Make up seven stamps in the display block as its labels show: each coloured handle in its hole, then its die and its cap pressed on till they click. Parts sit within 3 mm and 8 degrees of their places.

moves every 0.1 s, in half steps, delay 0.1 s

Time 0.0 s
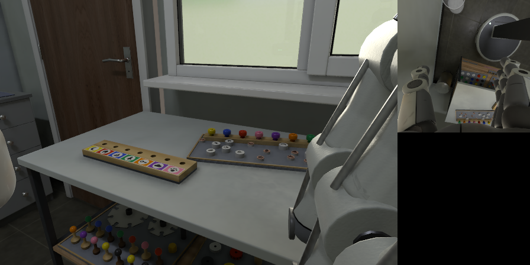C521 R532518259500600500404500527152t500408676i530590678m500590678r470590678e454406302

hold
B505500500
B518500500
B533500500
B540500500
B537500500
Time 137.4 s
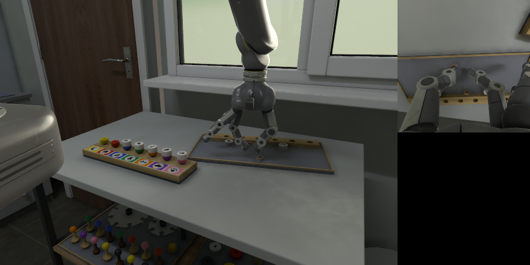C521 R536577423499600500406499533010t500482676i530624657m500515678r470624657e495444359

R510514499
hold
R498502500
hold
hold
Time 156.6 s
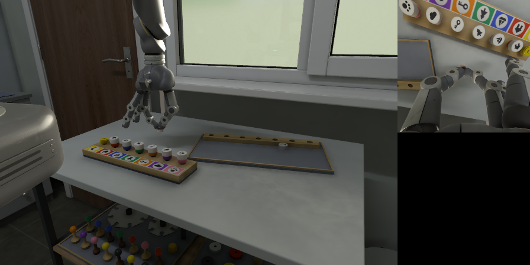C521 R463567448499600500403499525000t500489675i530599675m500510678r470595676e464430376

R387500500500498500500
R387502500
R390504498
R398506499500500500500
R411510500498500498500
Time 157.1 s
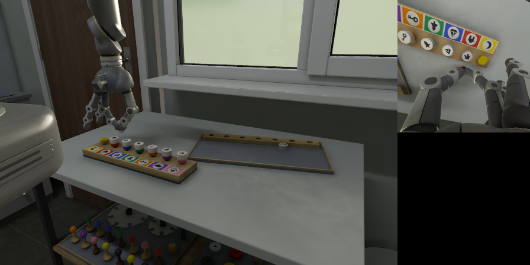C521 R432567448500600500403499524000t500489675i530599675m500510678r470595676e449427380

R446514500
R482516500
R502510500502500502500
R504504500
hold
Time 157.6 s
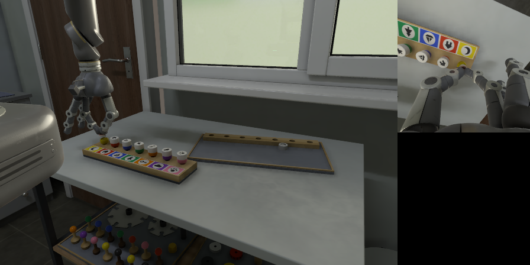C521 R420570448501600500403501525000t500489675i530599675m500510678r470595676e442429384

hold
R504502500
R506506499
R504514500
R502522500
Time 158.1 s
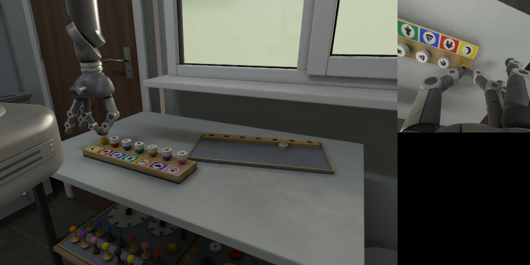C521 R420572448500600500403500525000t500489675i530599675m500510678r470595676e443430385

R500528500
R500538500
R502540500
R500534498
R500512496
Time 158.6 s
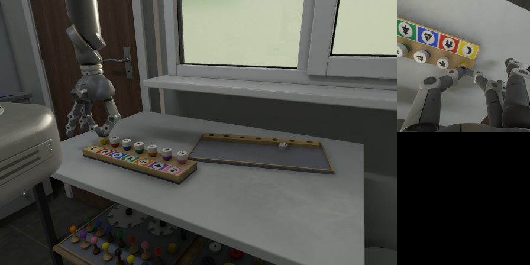C521 R420573448501600501403500525000t500488674i530599675m500510677r470595676e443431386

R502490498
R500484498
R500488498
hold
hold
